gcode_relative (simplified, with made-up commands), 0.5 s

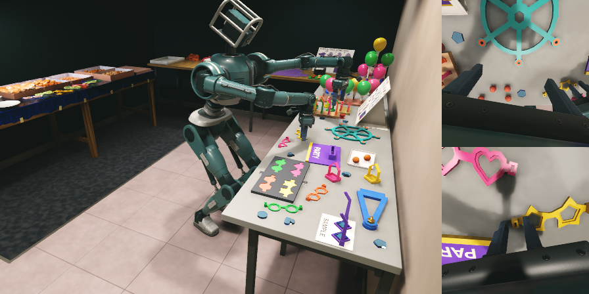R 435 107 728, 0 0 -100, -61 79 0, 26. L 501 360 883, 0 0 -100, 0 -100 0, 110. Base. Camera 1036 -1296 1349, -58 70 -42, 77 64 1

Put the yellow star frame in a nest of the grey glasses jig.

T1 G91 G1 X-0.1 Y0.0 Z-0.3 A0.0 B0.0 C0.0 S0.4
